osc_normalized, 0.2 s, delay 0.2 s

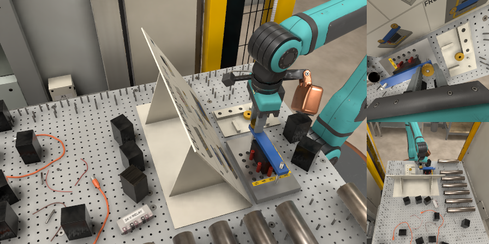R 373 -17 100, 0 0 -100, -45 -89 -1, 29. Base. Camera 857 376 726, -38 -58 -72, -83 55 0

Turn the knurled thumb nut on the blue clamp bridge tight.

[-0.002, 0.001, 0.000, 0.011, 0.008, -0.669, 1.00, 0.000, 0.000, 0.000]
